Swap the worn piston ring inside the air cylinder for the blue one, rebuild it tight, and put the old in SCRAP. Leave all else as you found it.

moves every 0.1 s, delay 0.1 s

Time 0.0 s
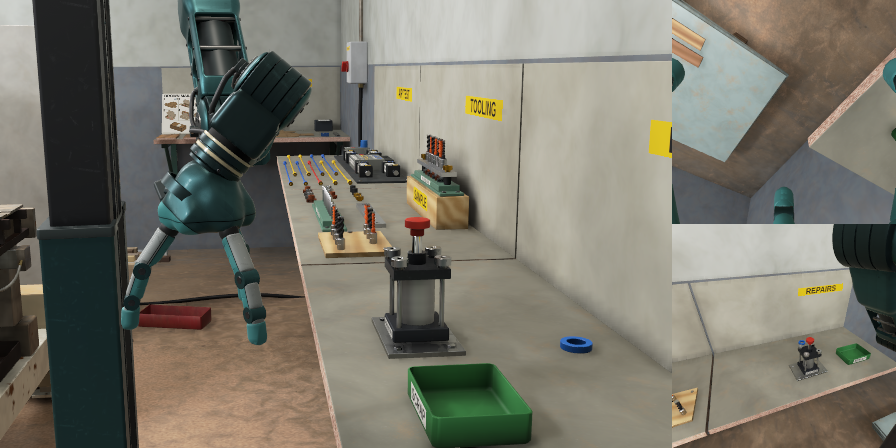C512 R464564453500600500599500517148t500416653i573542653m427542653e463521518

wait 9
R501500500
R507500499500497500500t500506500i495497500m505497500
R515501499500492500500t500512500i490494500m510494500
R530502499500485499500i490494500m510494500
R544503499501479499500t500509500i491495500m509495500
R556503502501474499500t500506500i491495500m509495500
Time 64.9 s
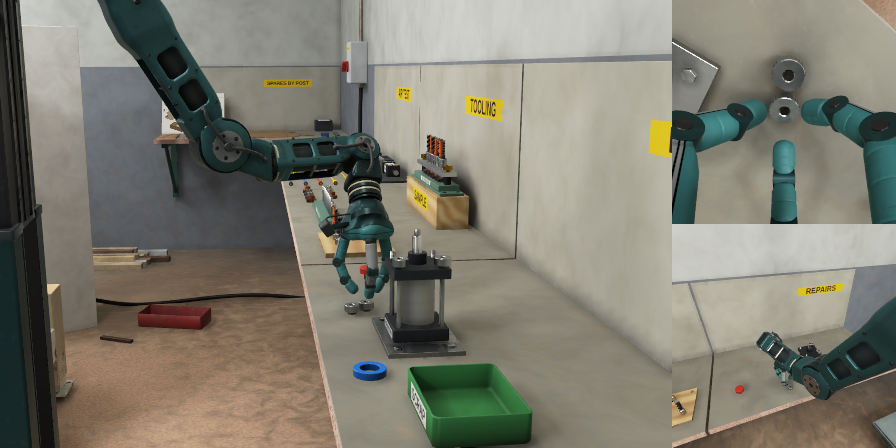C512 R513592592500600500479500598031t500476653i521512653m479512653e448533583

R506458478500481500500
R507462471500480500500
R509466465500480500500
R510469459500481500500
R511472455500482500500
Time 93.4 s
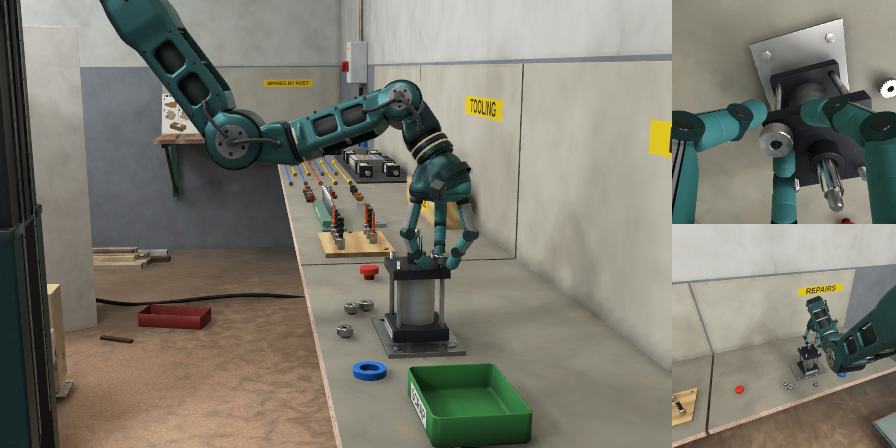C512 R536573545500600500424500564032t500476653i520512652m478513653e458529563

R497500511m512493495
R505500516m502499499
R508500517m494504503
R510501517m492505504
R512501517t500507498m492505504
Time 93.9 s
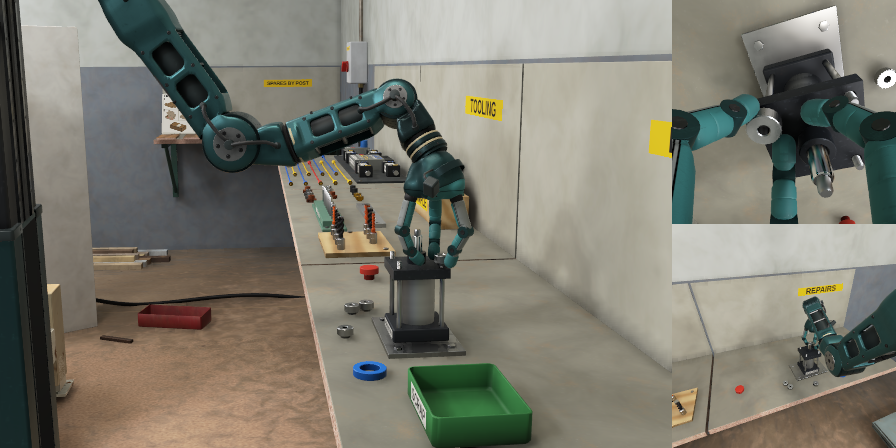C512 R538572551501600500424501565033t500469655i520512652m483510651e459528565

R513501513t500509497
R514501507t500508497m498501500
R512500494t500502499
R509500482t500499500
R509499477t500498501
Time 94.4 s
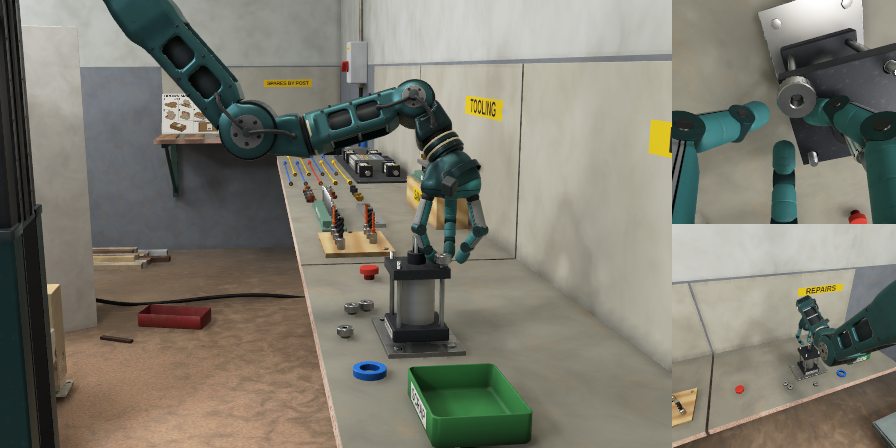C512 R543573553499600501424499565034t500478652i526515654m479512652e465524566

R512499474t500498501
R506501478i490494497
R495501484i490494497
R484500495i496498499
R478499503i500500501
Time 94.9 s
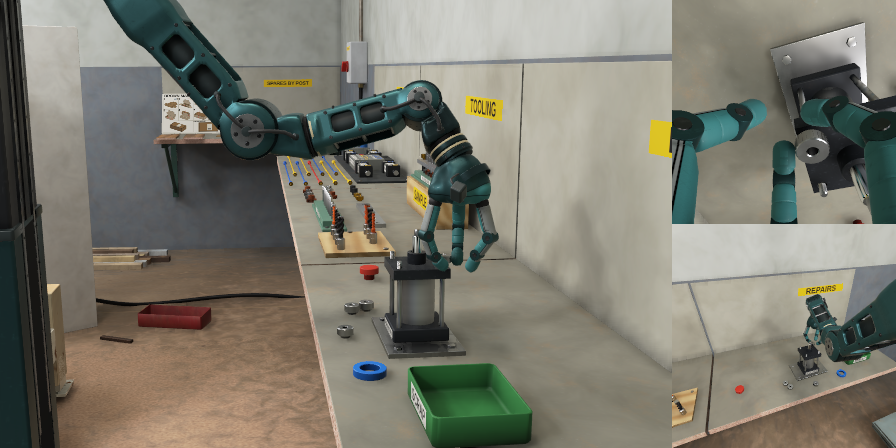C512 R543573543501600500424500565030t500476652i519511652m479512652e464525562

R474500504i502501501m501500500
R475501501
R486500505m509495498
R498500512m507496498
R505501517m502499500
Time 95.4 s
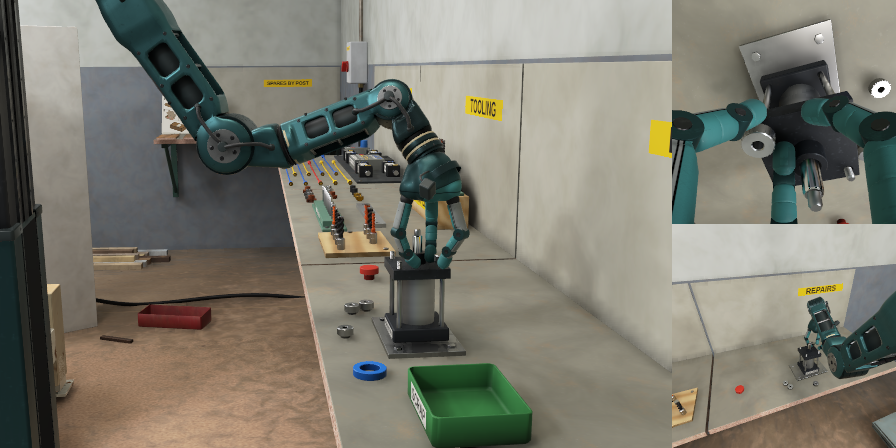C512 R535572547501600500424500565030t500476652i521512653m480511652e457530564

R507501518
R509501517
R511501515t500507498m499501500
R513501512t500510497
R514501507t500509498
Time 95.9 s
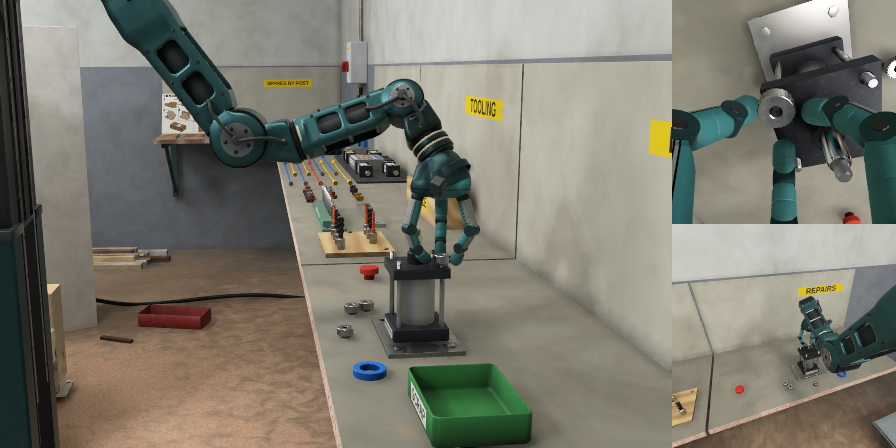C512 R541573554500600500424500565031t500476653i521512653m480512652e462527566

R513500494t500502499
R507500484t500499500
R496498482
R490497484t500498501i495497498
R491499491i493496498
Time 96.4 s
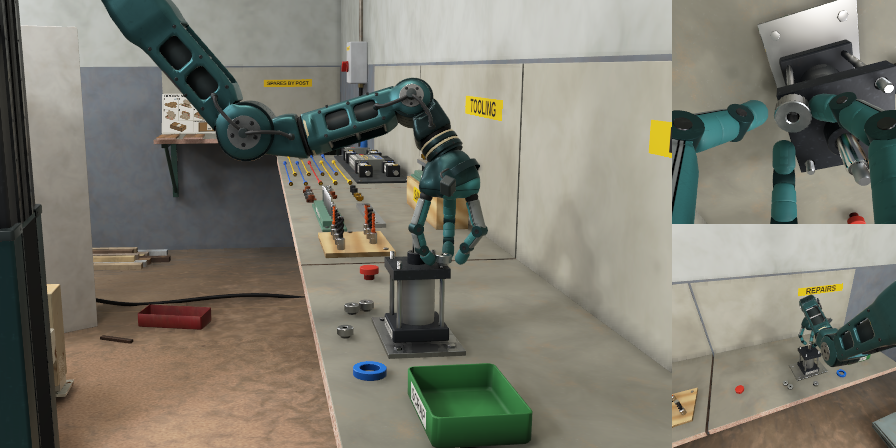C512 R541572549500600500424500565032t500477652i523513653m479512652e463526564

Ri497498499
Ri499500500
hold
hold
R500500500
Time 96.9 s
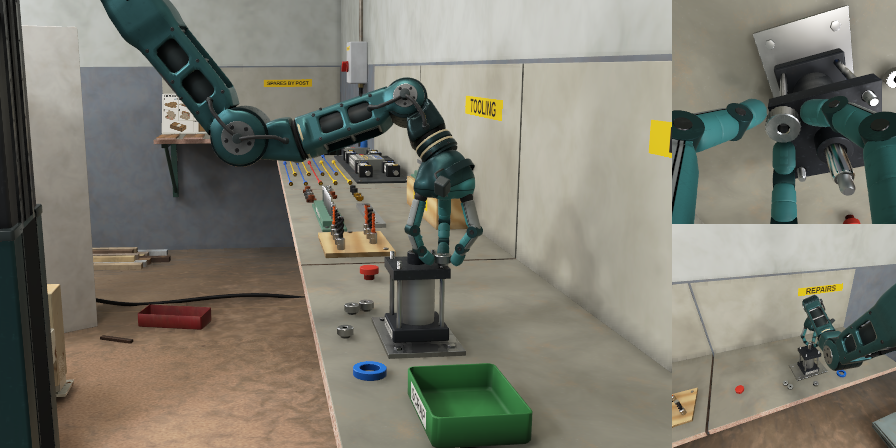C512 R540572549500600500424500565031t500476653i520512652m479512652e462527564

Rt500505500i496498500m504498500
hold
Rt500505500i496497500m504498500
Rt500506500i496497500m504498500
Rt500501500i500500499m504497500
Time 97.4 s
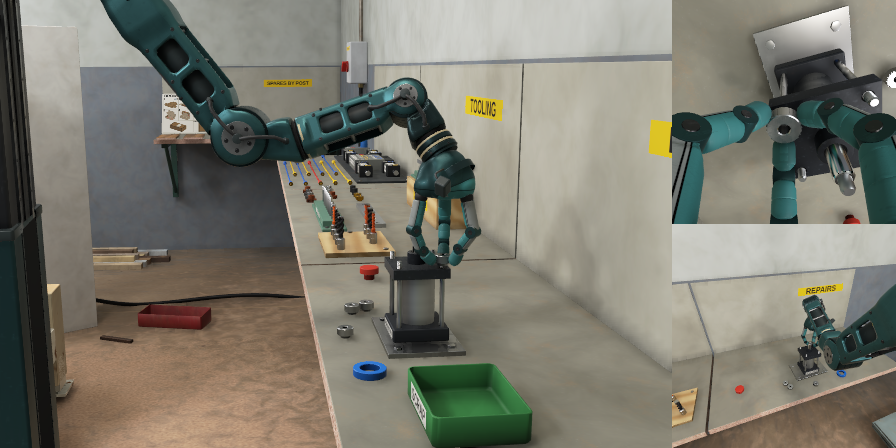C512 R540572549500600500424500565023t500480653i517510653m483510653e462527564

Rt500504498i496498498m503498498
Rt500508496i491495495m508495495
Rt500509496i489493495m509495495
hold
hold
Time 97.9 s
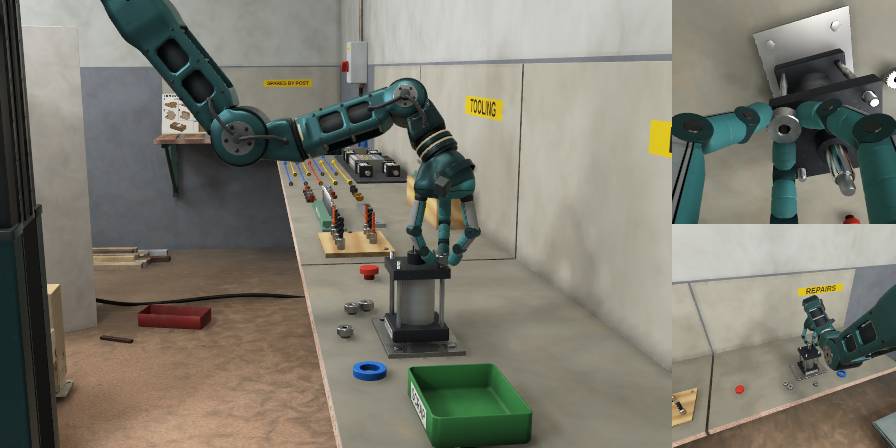C512 R540572549500600500424500565021t500481653i516509652m484509652e462527564

R500493500
R500485500
R497474500500501500500
R492468498500502500500
R481473495500503500500
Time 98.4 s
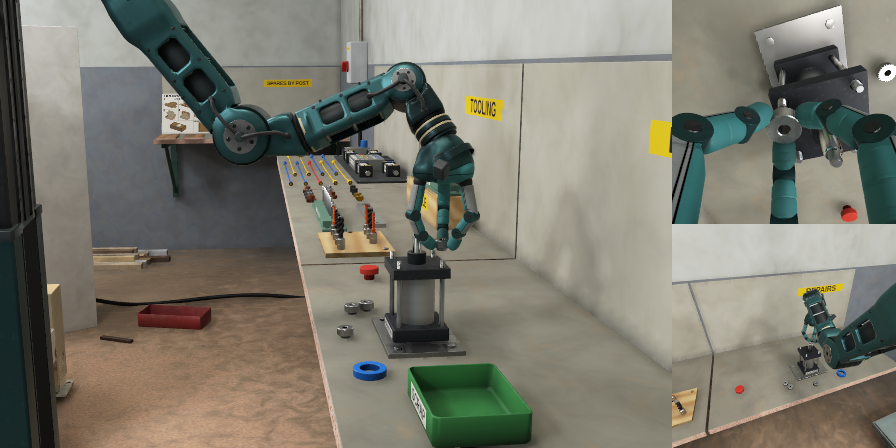C512 R539562548500600500425500566021t500481653i516509652m484509652e463526564

R470484493500504501500t500509496m510495495
R460500490500504501500t500510495i489493494m511494494
R454514489500504500500t500511495i487492494m512493494
R455526489500504500500t500511495i487492493m513492493
R459534490500504501500t500509496i489493494m511494494
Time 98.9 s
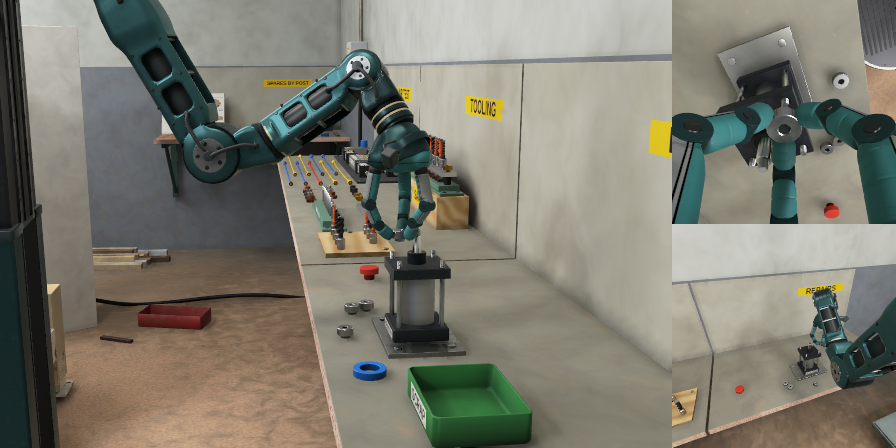C512 R518564544501600500430501571020t500482652i516509652m484509652e446536563

R467541492500503501500t500507497i491494496m509495496
R474546494500503501500
R481550495500504501500
R487551497499504500500
R492549498t500508496i490494494m510494495
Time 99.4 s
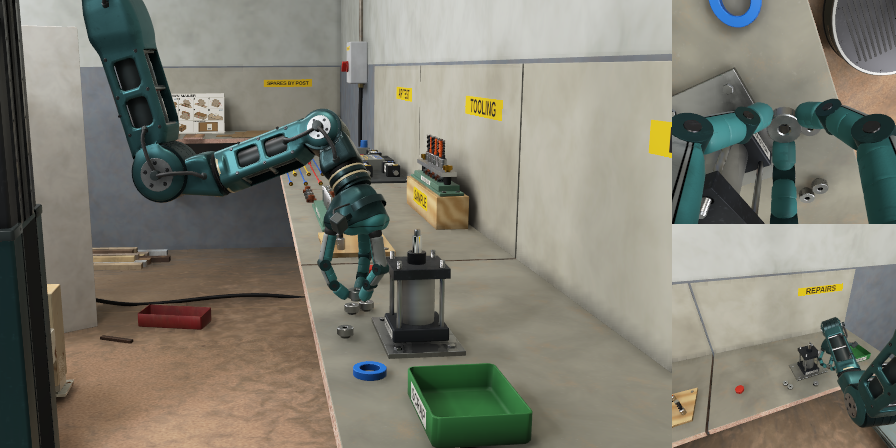C512 R505589541499600500435500576021t500482652i516509653m484509652e429541564

R495545499500502500500t500509496i488493494m511494494
R497534499t500510495i487492493m513493493
R500521500500501499500t500511495
R500509500
R500503500t500507497i491495496m509495496
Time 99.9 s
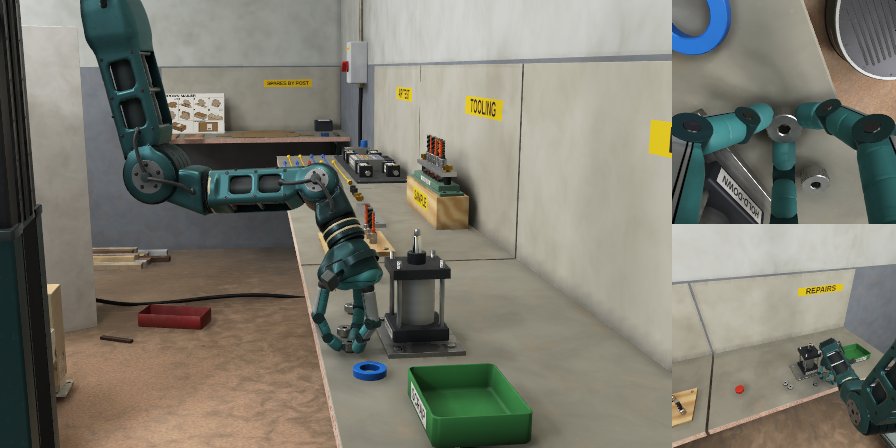C512 R504604540500600500436500577020t500482652i516509652m484509652e427541565

Rt500508496i489494494m510494495
Rt500509496i488493494m512493494
R501500500t500511495i487492493m513493493
hold
hold
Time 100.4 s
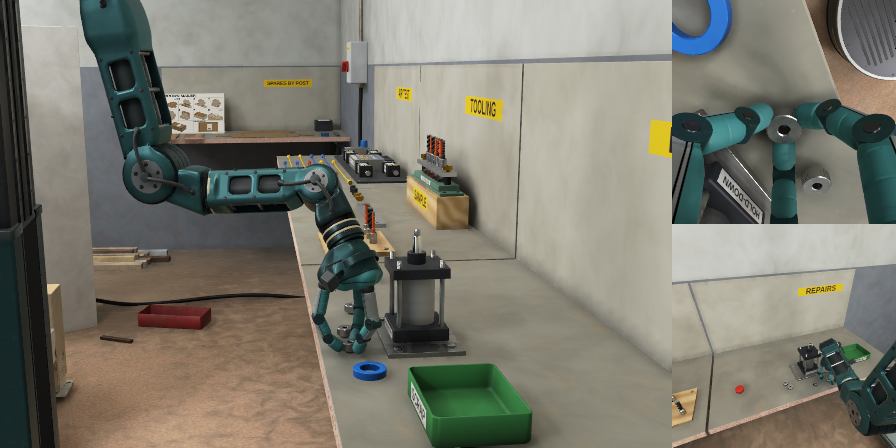C512 R504604540500600500436500577020t500482652i516509652m484509652e427541565

hold
R500500500
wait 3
Rt500510496i488493494m512493494
Rt500505498i494496497m506497497
R499501500t500499500i500500501m500500501
Ri501500500m499500500
R499501500t500498500i501501500m499501500
Rt500498499i502501499m498501499
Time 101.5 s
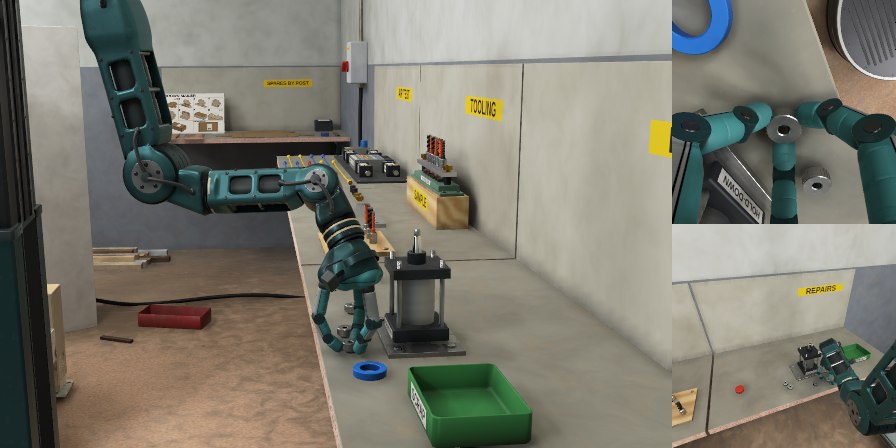C512 R504604540500600500436500577023t500480652i517510653m483510652e427541565

Rt500497500i503502500m497502500
Rt500491500i508505500m492505500
Rt500491500i508505500
Rt500493500m494504500
hold
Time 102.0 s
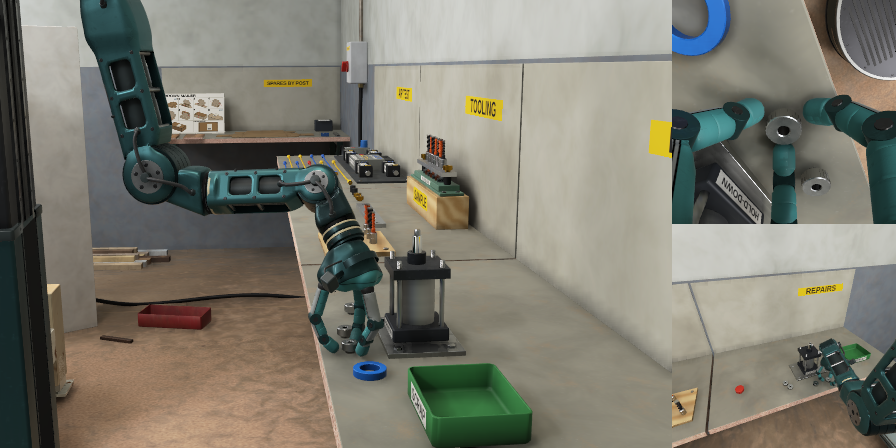C512 R504605540500600500436500577040t500471652i524514652m475514652e427541565

hold
R500500500
hold
R500499500
R500491500
R500480500
R502466502
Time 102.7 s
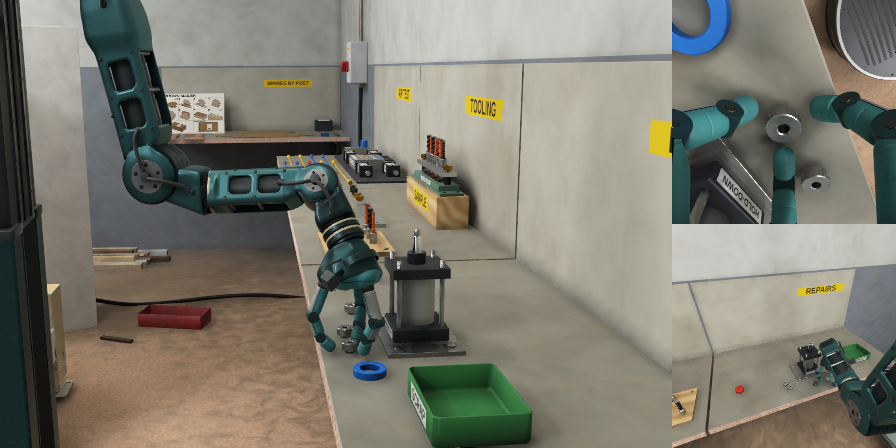C512 R504602540500600500436500577045t500469652i526515652m473515652e427542565

R505455504500501500500
R510449506
R514450509
R520452512500501501500
R525455514
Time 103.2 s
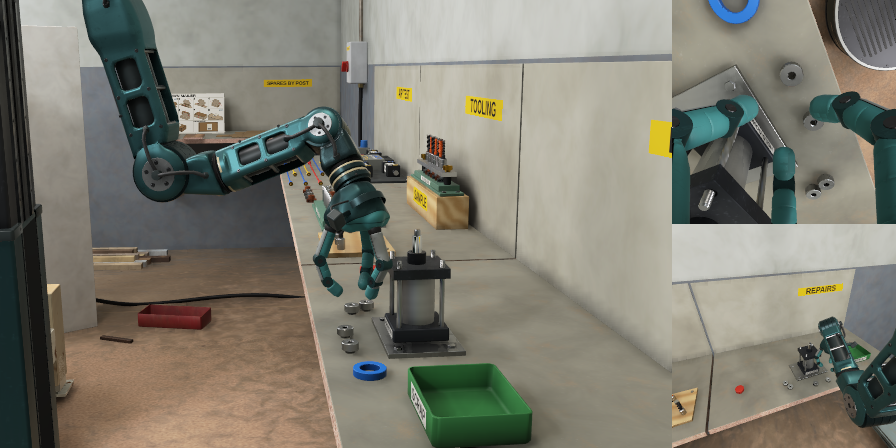C512 R508577543501600500437501578045t500469652i526515652m473515652e436539565

R529459517
R532463520500501500500
R532474520
R530489518500501500500
R523509514501501500500
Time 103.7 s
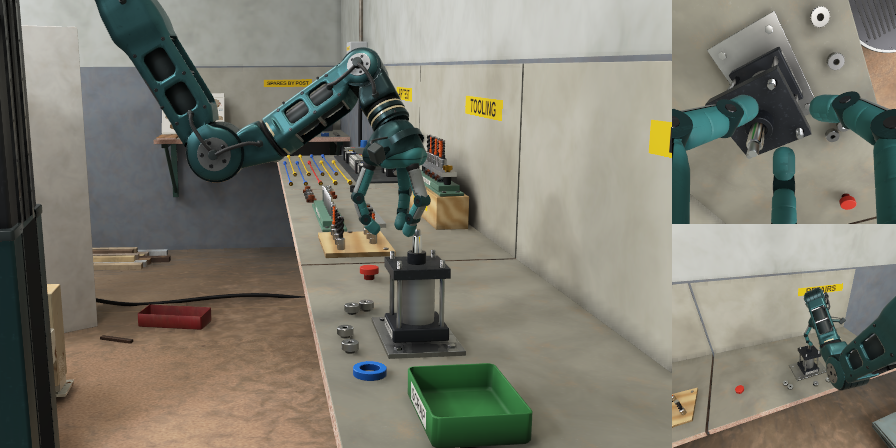C512 R524559553500600499439501579045t500469652i526515652m473515652e456531567

R516528509501502500500
R509535505
R504530502
R501519501
R500508500
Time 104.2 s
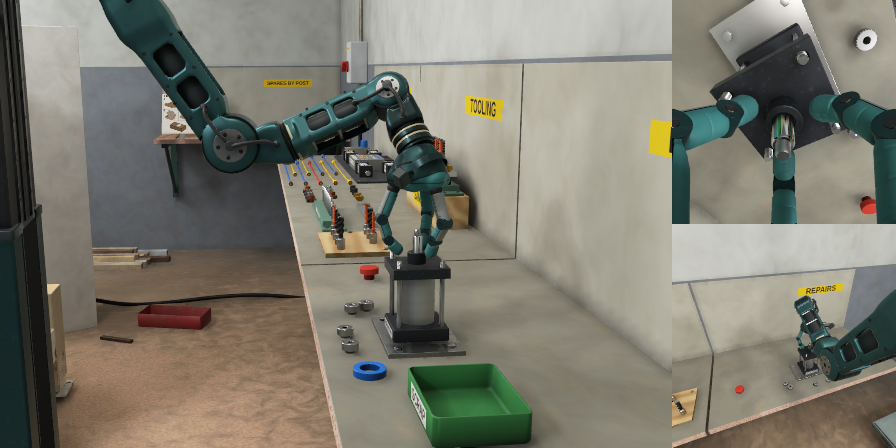C512 R531572556499600500440499580045t500469652i526515652m473515652e456530568

hold
hold
Rt500502500i498499500m502499500
Rt500504500i496498500m504498500
hold
Rt500504500i496498500m504498500
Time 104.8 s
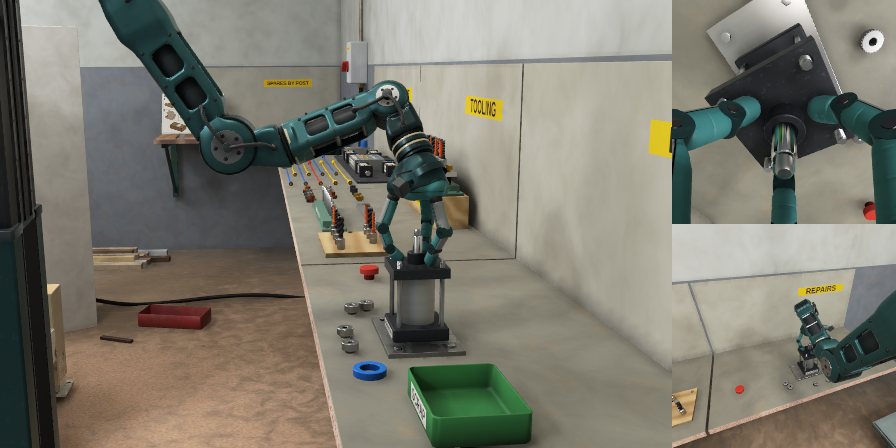C512 R531573556500600500440500580038t500473652i524514652m476514652e456531568

Rt500504500i496498500m504498500
Rt500504500m504498500
Rt500504500i496498500m504498500
Rt500504500i496498500m504498500
Rt500504500m504498500
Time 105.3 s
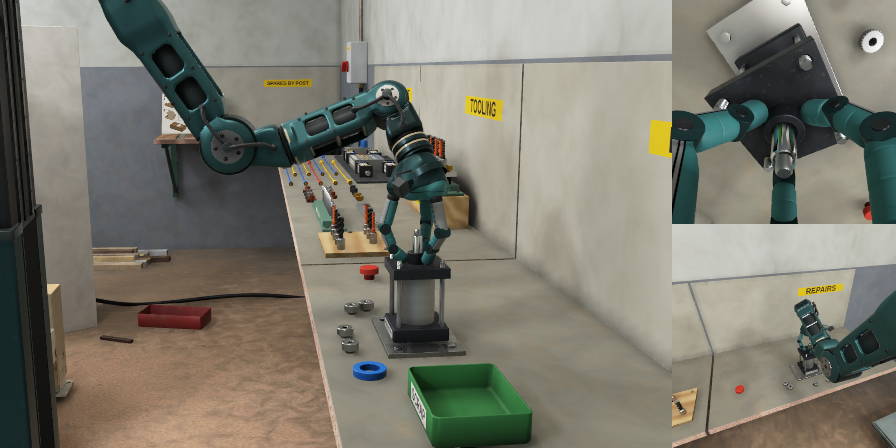C512 R531573556500600500440500580027t500479653i519511653m481511653e456531568

Rt500505498i493496497m507496497
Rt500516492i480488488m520488488
Rt500525485i468482477m532482477
Rt500527484i466480474m533481474
Rm532481475
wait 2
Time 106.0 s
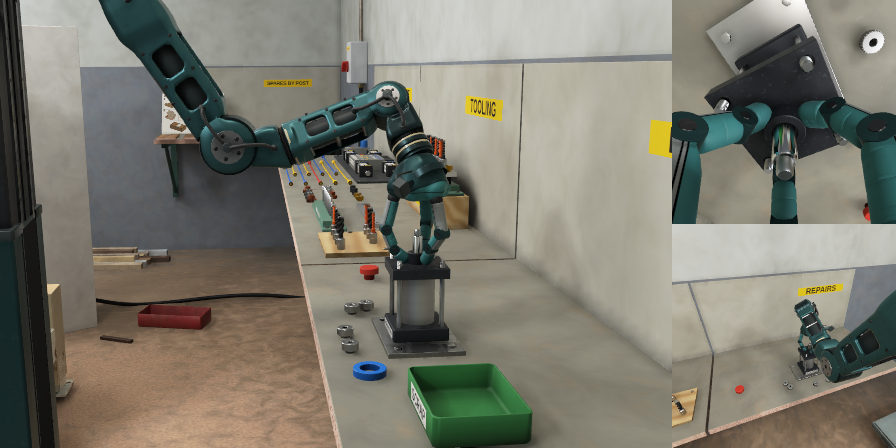C512 R531574556500600500440500580023t500481651i518510651m483510651e456531568

hold
R499498501
R499491501
R499483501
R500477500
R500474501
R500470501
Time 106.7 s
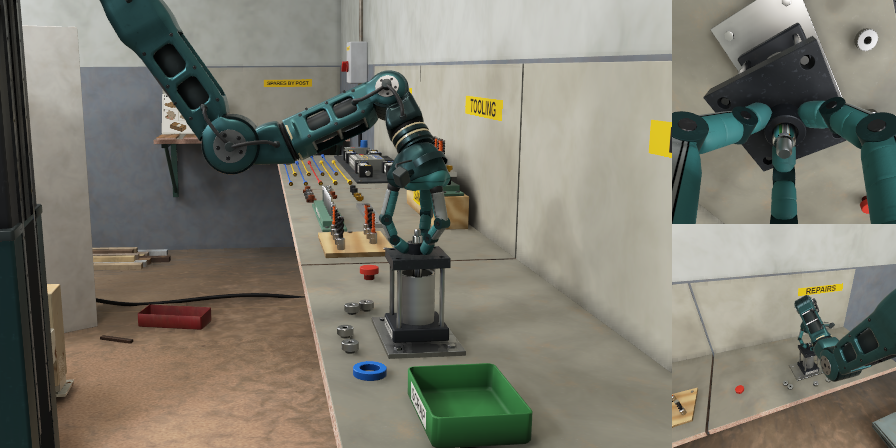C512 R531567556500600500440500580023t500481651i518510651m483510651e458529569

R500466501
R499461502500497500500
R499461506500492500500
R497472516500489500500
R496487526500487500500
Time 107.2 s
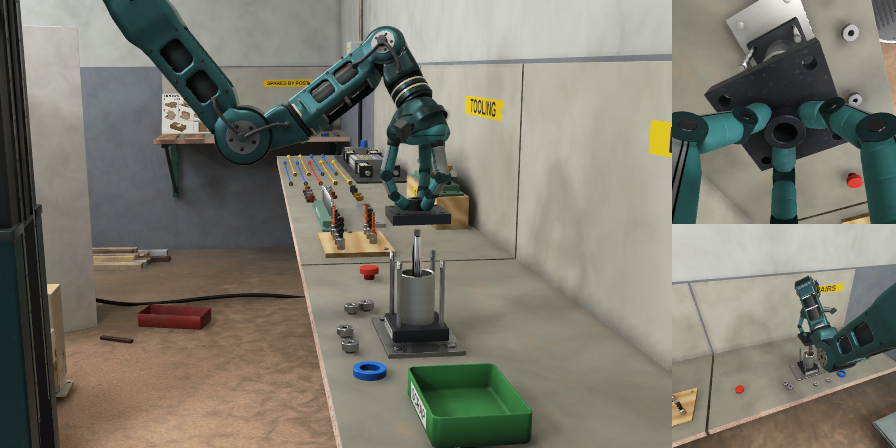C512 R531549558501600500434500575023t500481651i518510651m483510651e463526570

R494506537500487501500
R493520543500488501500
R492529544500489500500
R493531542500490499500
R493533540500491500500
